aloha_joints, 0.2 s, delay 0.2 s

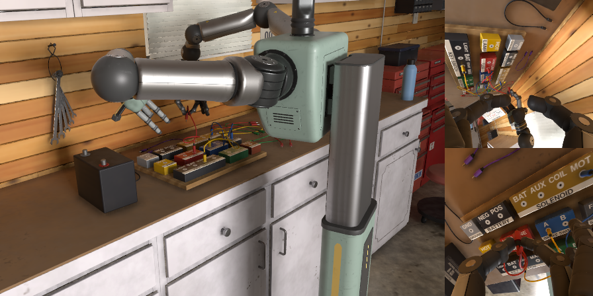R joints 117 34 -126 85 -64 28 -92, 615 -237 199, 2 14 -99, -61 -78 -13, 5, tips 0 -13 144, 23 77 145, 0 9 146, -23 78 145. L joints 105 61 -102 118 -37 7 -32, 573 108 285, 38 -67 -64, 89 9 44, 21, tips 0 20 128, 23 -102 129, 0 -18 130, -23 -102 129. Torso joints 833. Base. Camera -381 1207 658, 47 -82 -33, -87 -50 -2
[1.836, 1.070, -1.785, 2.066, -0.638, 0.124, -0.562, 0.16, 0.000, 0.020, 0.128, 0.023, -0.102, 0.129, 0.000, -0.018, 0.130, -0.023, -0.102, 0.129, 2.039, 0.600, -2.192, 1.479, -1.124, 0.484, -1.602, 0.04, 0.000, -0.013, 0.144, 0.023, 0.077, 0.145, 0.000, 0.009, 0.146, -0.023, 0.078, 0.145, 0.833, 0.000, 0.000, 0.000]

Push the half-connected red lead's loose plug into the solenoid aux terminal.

[1.845, 1.090, -1.781, 2.064, -0.652, 0.147, -0.571, 0.16, 0.000, 0.020, 0.128, 0.023, -0.102, 0.129, 0.000, -0.018, 0.130, -0.023, -0.102, 0.130, 1.943, 0.528, -2.261, 1.316, -1.217, 0.433, -1.523, 0.00, 0.000, 0.010, 0.132, 0.023, 0.077, 0.145, 0.000, -0.024, 0.125, -0.023, 0.078, 0.145, 0.833, 0.000, 0.000, 0.000]
